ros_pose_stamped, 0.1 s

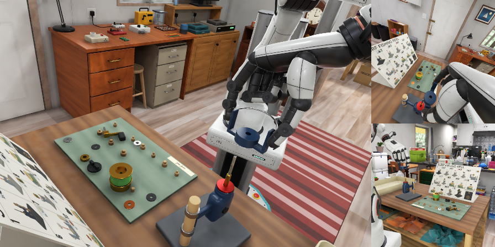R 591 65 289, 28 -10 -95, -37 -93 -1, 54, tips 21 15 177, 21 116 178, 9 64 89, -14 61 79, -31 60 72. Base. Camera 1015 96 520, -79 -30 -53, -43 89 15
pose: {position: {x: 0.5909, y: 0.0650, z: 0.2891}, orientation: {x: 0.971, y: -0.185, z: 0.149, w: 0.023}}
gripper: {position: 0.0542}
thumb: {thumb_x: 0.0215, thumb_y: 0.0146, thumb_z: 0.1767}
index: {index_x: 0.0211, index_y: 0.1163, index_z: 0.1781}
middle: {middle_x: 0.0092, middle_y: 0.0639, middle_z: 0.0885}
ring: {ring_x: -0.0143, ring_y: 0.0613, ring_z: 0.0794}
little: {little_x: -0.0312, little_y: 0.0596, little_z: 0.0723}
base: {forward: 0.0000, left: 0.0000, turn_left: 0.000}

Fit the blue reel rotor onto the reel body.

pose: {position: {x: 0.6008, y: 0.0604, z: 0.2847}, orientation: {x: 0.971, y: -0.185, z: 0.151, w: 0.021}}
gripper: {position: 0.0387}
thumb: {thumb_x: 0.0223, thumb_y: 0.0313, thumb_z: 0.1756}
index: {index_x: 0.0224, index_y: 0.0996, index_z: 0.1769}
middle: {middle_x: 0.0092, middle_y: 0.0631, middle_z: 0.0891}
ring: {ring_x: -0.0145, ring_y: 0.0617, ring_z: 0.0791}
little: {little_x: -0.0305, little_y: 0.0596, little_z: 0.0723}
base: {forward: -0.0001, left: 0.0000, turn_left: 0.000}
